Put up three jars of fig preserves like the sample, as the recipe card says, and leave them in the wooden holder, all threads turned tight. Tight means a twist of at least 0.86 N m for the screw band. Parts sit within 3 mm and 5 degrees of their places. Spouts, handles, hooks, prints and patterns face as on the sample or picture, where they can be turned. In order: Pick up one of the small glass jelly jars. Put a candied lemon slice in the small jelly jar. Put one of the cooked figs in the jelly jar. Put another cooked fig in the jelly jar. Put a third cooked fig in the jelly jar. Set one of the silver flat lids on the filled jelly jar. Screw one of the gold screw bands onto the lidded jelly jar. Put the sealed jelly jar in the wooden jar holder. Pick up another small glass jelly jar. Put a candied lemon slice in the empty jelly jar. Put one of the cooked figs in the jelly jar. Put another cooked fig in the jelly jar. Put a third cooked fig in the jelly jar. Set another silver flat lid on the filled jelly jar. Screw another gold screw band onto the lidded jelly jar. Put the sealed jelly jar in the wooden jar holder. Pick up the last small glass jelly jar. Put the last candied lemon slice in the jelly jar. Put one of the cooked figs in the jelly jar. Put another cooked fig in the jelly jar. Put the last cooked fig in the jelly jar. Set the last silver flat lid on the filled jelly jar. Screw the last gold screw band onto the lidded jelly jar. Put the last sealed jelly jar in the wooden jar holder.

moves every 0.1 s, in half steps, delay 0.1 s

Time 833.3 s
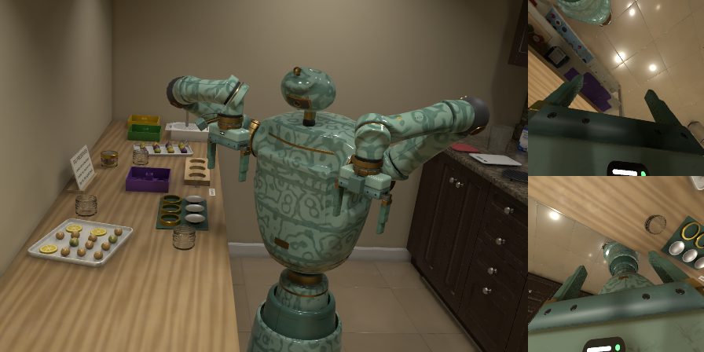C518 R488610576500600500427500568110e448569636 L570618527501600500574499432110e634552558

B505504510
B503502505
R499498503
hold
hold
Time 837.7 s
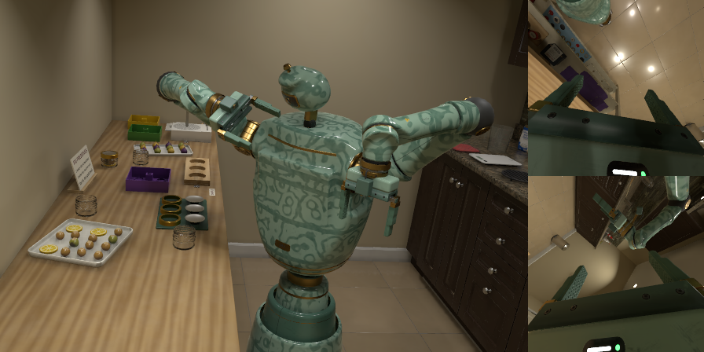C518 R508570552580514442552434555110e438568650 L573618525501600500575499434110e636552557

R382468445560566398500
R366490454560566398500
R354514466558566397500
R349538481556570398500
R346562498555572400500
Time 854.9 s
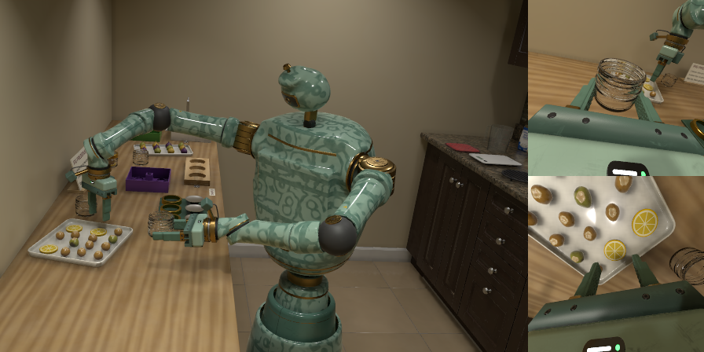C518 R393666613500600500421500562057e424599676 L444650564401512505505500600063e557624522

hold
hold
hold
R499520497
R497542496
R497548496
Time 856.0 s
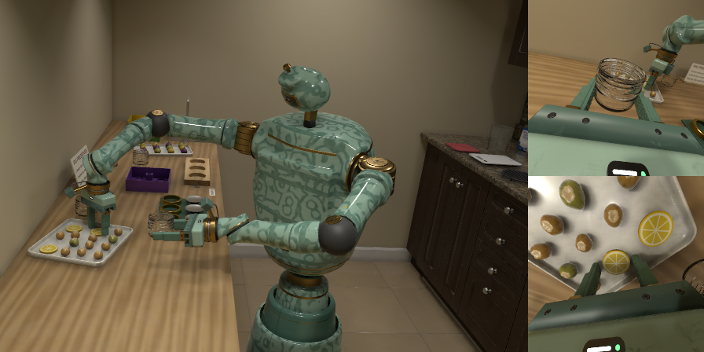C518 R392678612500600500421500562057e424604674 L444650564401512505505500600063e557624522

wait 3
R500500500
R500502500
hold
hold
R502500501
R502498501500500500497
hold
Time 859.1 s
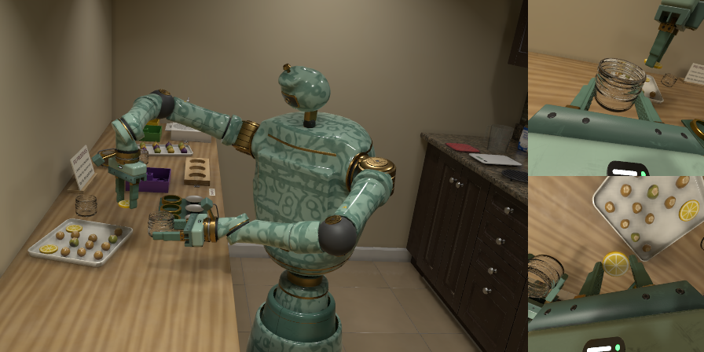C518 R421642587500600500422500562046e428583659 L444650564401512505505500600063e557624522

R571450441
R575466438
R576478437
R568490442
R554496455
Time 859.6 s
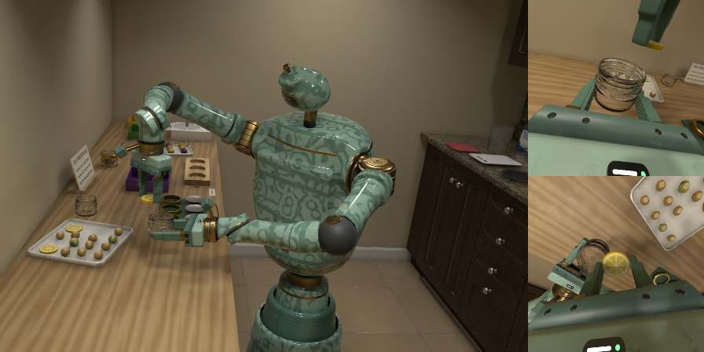C518 R440631571500600501422499562046e437574642 L444650564401512505505500600063e557624522

R531498476
R511498492
hold
hold
hold
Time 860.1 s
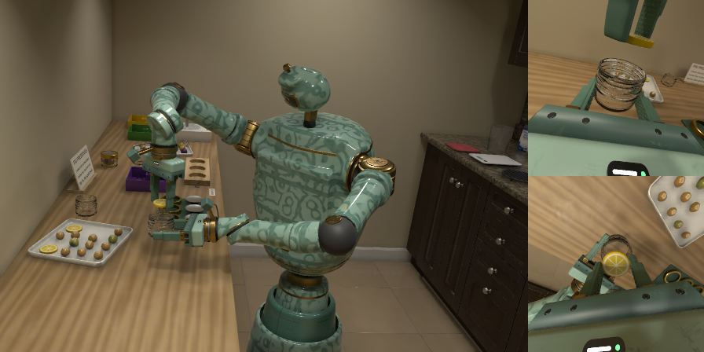C518 R448630564500600500422500562046e441574635 L444650564401512505505500600063e557624522

R501500503
R501508503
R501524503
R501534503
R499532502
R499520502
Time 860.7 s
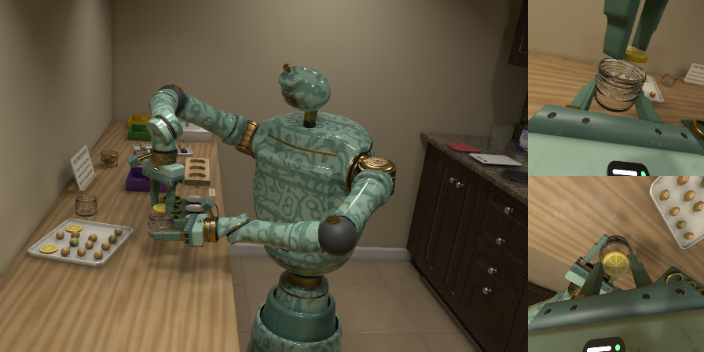C518 R448635564500600500422500562046e439576636 L444650564401512505505500600063e557624522

hold
R502500501499498502509
hold
hold
hold
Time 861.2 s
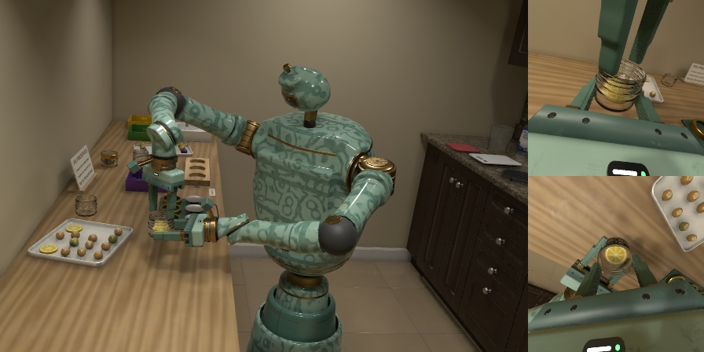C518 R448638564499600500421500562055e439577636 L444650564401512505505500600063e557624522

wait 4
R501500503
hold
hold
hold
R496488528500504500500
R490480556500508500500
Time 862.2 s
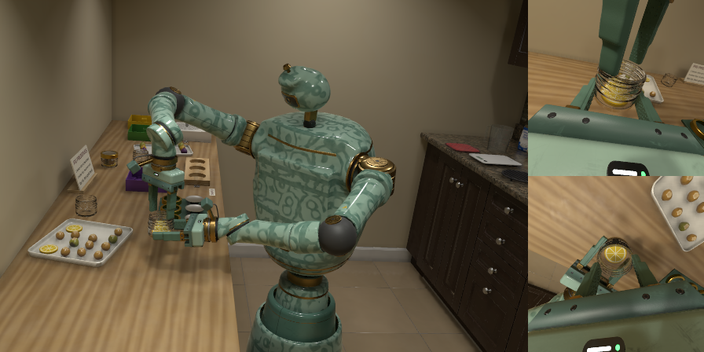C518 R447638565499600500421500562055e439577636 L444650564401512505505500600063e557624522

R484484580498510499500e478478577
R481496592500512500478e476486590
R481510597501512498500
R478522595501512498500
R462528586502512501500
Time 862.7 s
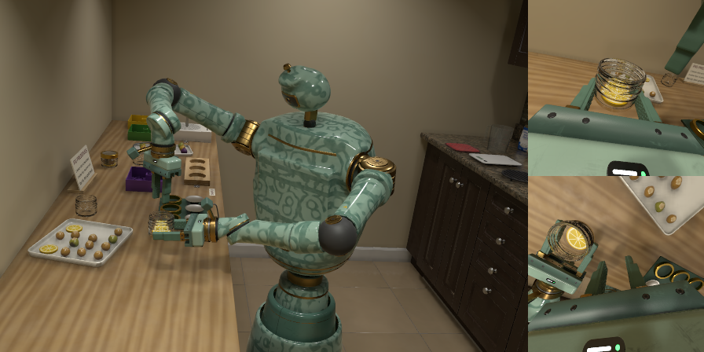C518 R443637588500600499428501569033e432574657 L444650564401512505505500600063e557624523

R445530575502512501500
R429530559503512499500
R418528546503514499500
R414532537500514500500
R416540532500512500500
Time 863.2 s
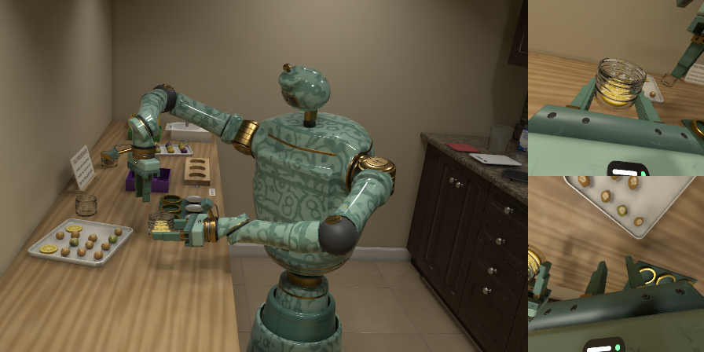C518 R425645604500600500437500578033e428582675 L444650564401512505505500600063e557624522

R426556528501514503500
R437568523501514503500
R456568517499510502500
R472560510499508502500
R486534504
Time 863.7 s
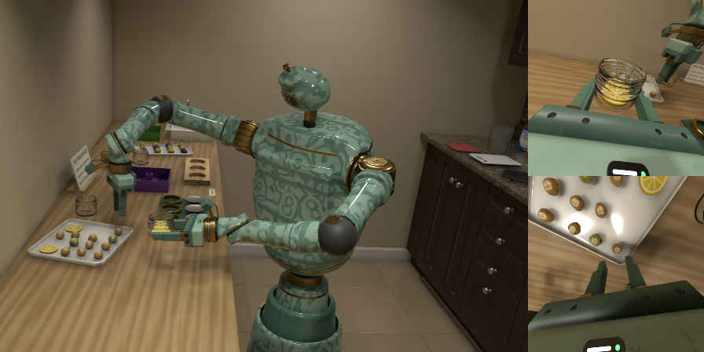C518 R408661610500600500446500584033e426592679 L444650564401512505505500600063e557624522

R497510501
hold
hold
R503520499
R503540499
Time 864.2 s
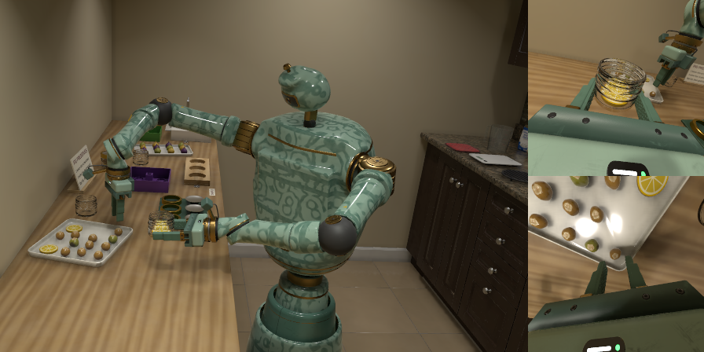C518 R407665611500600500447500585033e425594679 L444650564401512505505500600063e557624523

R502542501
R502534501
R502528501e498506495
R502524501e499502493
R502512501
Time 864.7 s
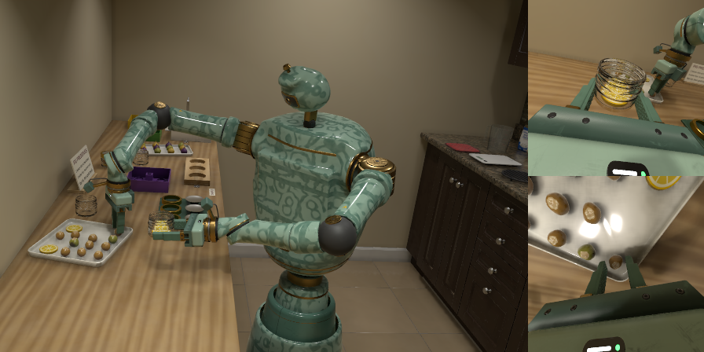C518 R407675611500600500447500585033e424598677 L444650564401512505505500600063e557624522

R502504501
hold
R500498500500500500497
R500498500500500500496
R502498501
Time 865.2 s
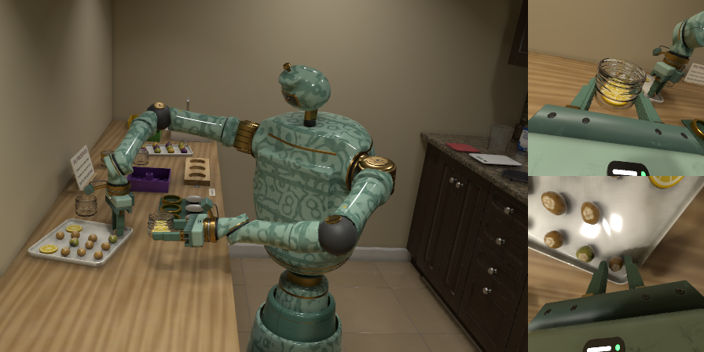C518 R407676611500600500447500585029e424598677 L444650564401512505505500600063e557624523

R502498501500500500497
hold
R500498500500500500497
hold
hold
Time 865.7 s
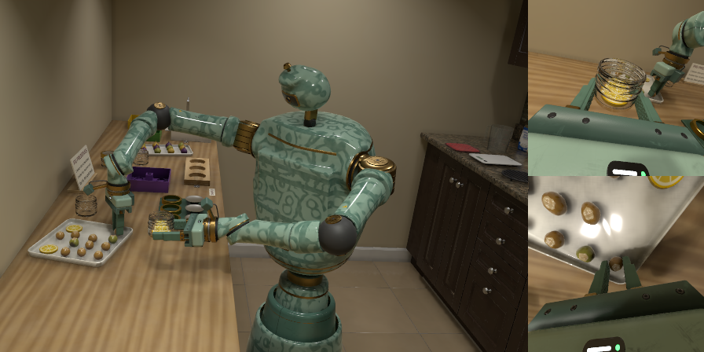C518 R407676611500600500447500585025e424598677 L444650564401512505505500600063e557624523

R502500501
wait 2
R502472501
R504446497
R514430483
R527428467
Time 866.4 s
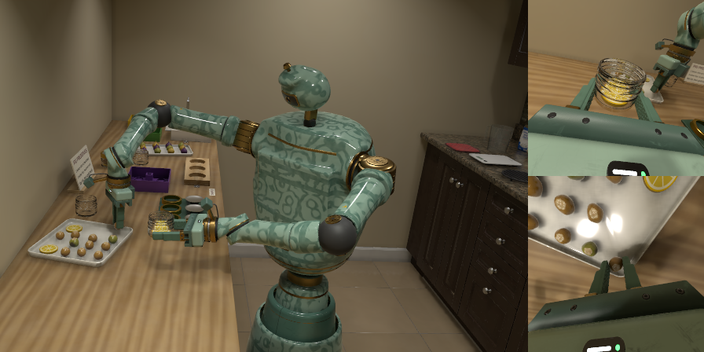C518 R408669610500600500447500585024e425596678 L444650564401512505505500600063e557624523

R540430451
R547434444
R549434440
R550434438
R550434438
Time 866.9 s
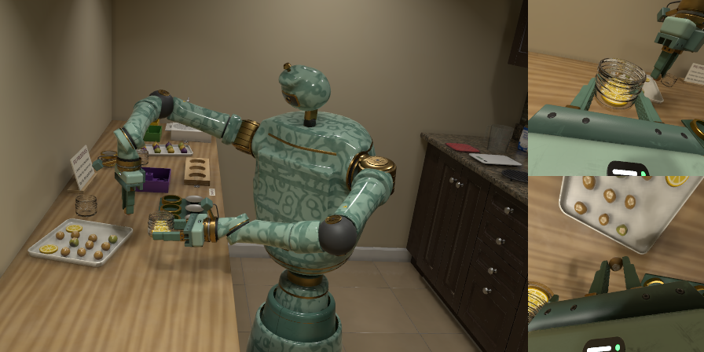C518 R419650596499600500447500585024e427586668 L444650564401512505505500600063e557624523

R550434438
R553438436
R554444434
R557456429e536466433
R558472427e538476430
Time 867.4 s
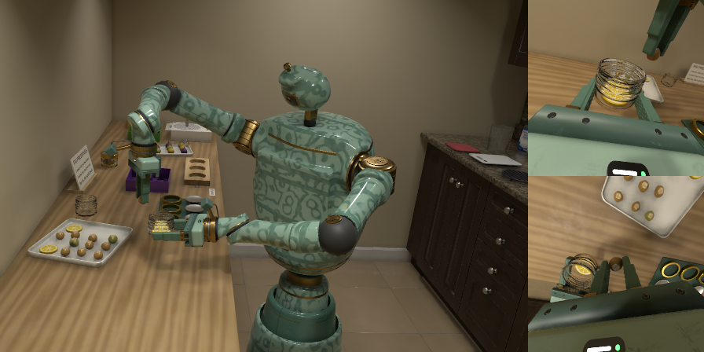C518 R433634578500600500447500585024e433575651 L444650564401512505505500600063e557624523

R558490427e537490429
R554504434
R535524460
R513536484
R501526498
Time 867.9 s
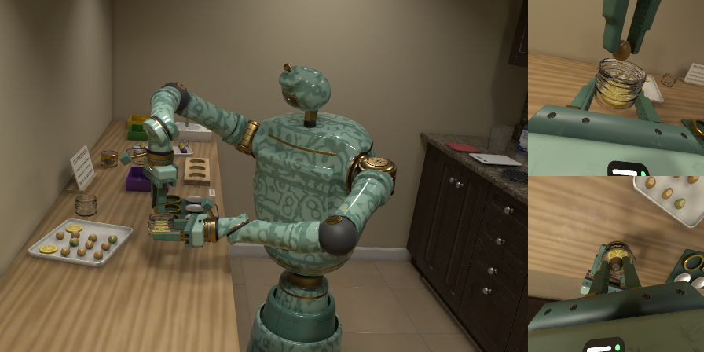C518 R446635562500600501447499585024e442573634 L445650564401512505505500600063e557624523

R499508502498500499509
hold
hold
hold
hold
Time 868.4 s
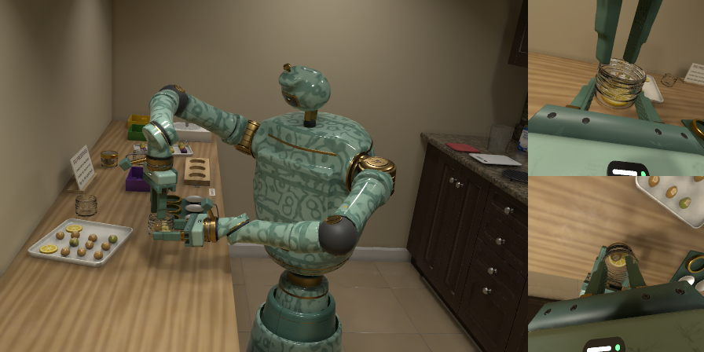C518 R445638562500600500447500585033e441575634 L444650564401512505505500600063e557624523

hold
R474488506500510500500
R445480513500518500500
R421488523500526500500e480516521
R408504532499532502500e472526530
R410524544499534502500e470524538
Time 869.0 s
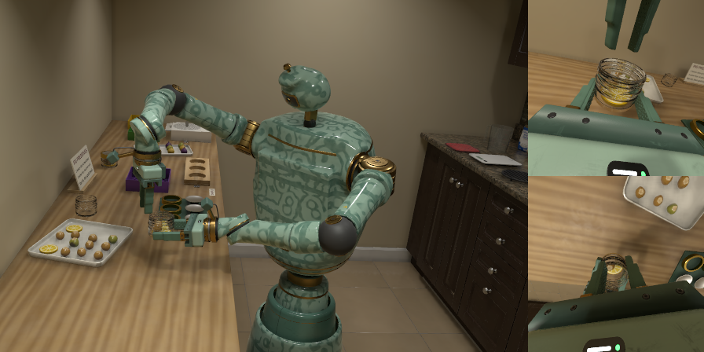C518 R435635565500600500458500591033e439576637 L444650564401512505505500600063e557624523

R419536556500534500500e472518546
R430546562500536500500e469530553
R437556561500536500500e467542552
R444568552502534501500
R455580541501534503500
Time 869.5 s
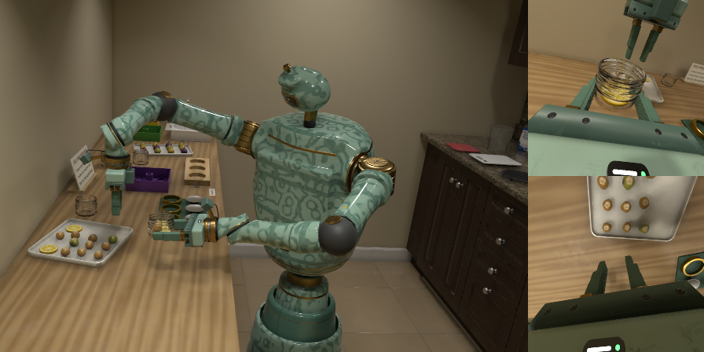C518 R413646579501600499490501600033e430585649 L444650564401512505505500600063e557624522

R467578527499530502500
R478566515500524500500
R489538508
hold
R502498501499500502500
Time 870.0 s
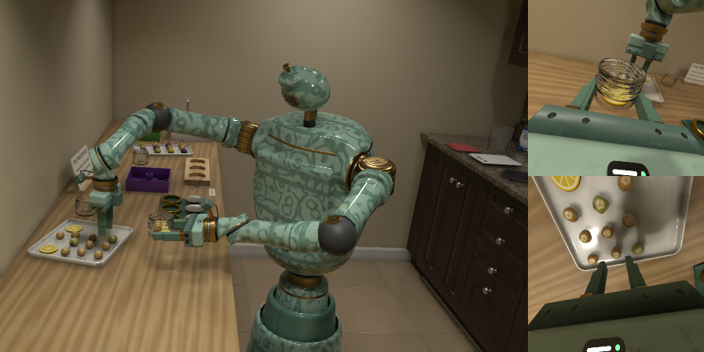C518 R405664586500600500514500599033e427593652 L444650564401512505505500600063e557624523

hold
hold
R500520500
R499540502
R501542503
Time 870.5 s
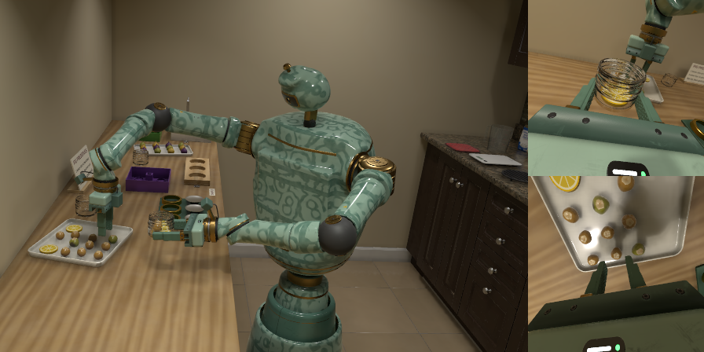C518 R405666586500600500514500599033e427594652 L444650564401512505505500600063e557624523

R501532503
R502528501
R500524500
R500516500
hold
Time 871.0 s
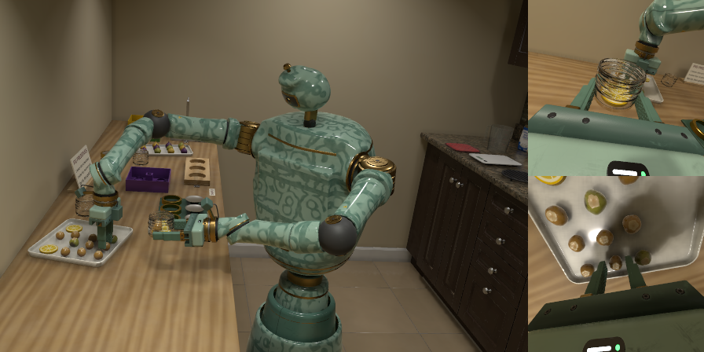C518 R404676586500600500514500599033e426599651 L444650564401512505505500600063e557624523

hold
R502498501500500500497
R502498501500500500496
hold
R502498501500500500497
